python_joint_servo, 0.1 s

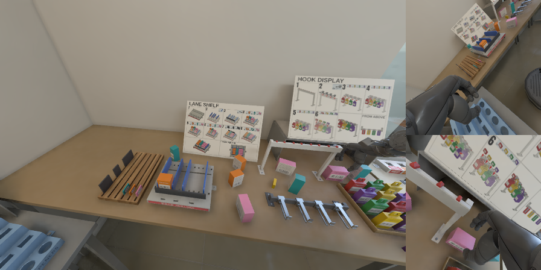R joints 124 103 -109 68 86 -61 -10, 316 -768 103, 0 1 -100, 90 -44 0, 51, tips 15 14 124, 24 79 126, 7 80 125, -10 40 66, -21 39 59. L joints 78 107 -58 119 122 -71 -32, 304 398 208, 0 0 -100, -70 71 0, 16, tips 14 -31 124, 24 -62 125, 6 -62 125, -10 -40 66, -22 -39 60. Torso joints 271. Base. Head -18 31. Camera 104 -29 530, 79 -27 -55, -31 -95 2
right.servo_j([2.161, 1.801, -1.908, 1.179, 1.503, -1.058, -0.176])
right.gripper.move(0.051)
right.move_thumb(0.015, 0.014, 0.124)
right.move_index(0.024, 0.079, 0.126)
right.move_middle(0.007, 0.080, 0.125)
right.move_ring(-0.010, 0.040, 0.066)
right.move_little(-0.021, 0.039, 0.059)
left.servo_j([1.358, 1.865, -1.006, 2.077, 2.125, -1.238, -0.550])
left.gripper.move(0.016)
left.move_thumb(0.014, -0.031, 0.124)
left.move_index(0.024, -0.062, 0.125)
left.move_middle(0.006, -0.062, 0.125)
left.move_ring(-0.010, -0.040, 0.066)
left.move_little(-0.022, -0.039, 0.060)
torso.move(0.271)
base.move(0.000, 0.000, 0.000)
head.move(-0.315, 0.534)

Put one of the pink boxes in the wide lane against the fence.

right.servo_j([2.159, 1.799, -1.910, 1.184, 1.502, -1.056, -0.169])
right.move_index(0.024, 0.080, 0.126)
left.move_thumb(0.015, -0.032, 0.124)
left.move_ring(-0.010, -0.040, 0.065)
left.move_little(-0.021, -0.039, 0.060)
